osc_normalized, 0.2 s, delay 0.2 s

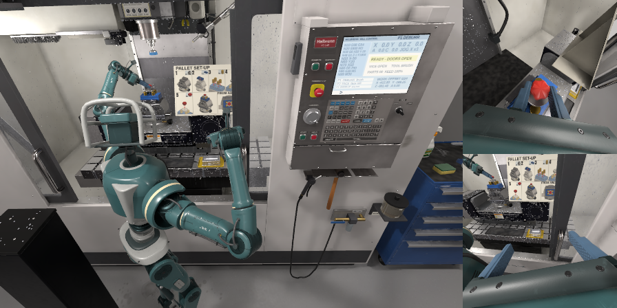R 334 -211 1452, 52 76 -40, 85 -50 17, 110. L 415 632 1448, 73 -22 -64, -28 -96 1, 34. Base. Camera -171 -826 1886, 55 63 -55, 74 -67 -3

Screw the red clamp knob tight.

[0.000, 0.000, 0.000, 0.000, 0.000, 0.000, -1.00, -0.001, 0.003, -0.006, -0.002, -0.003, 0.113, 0.13, 0.000, 0.000, 0.000]
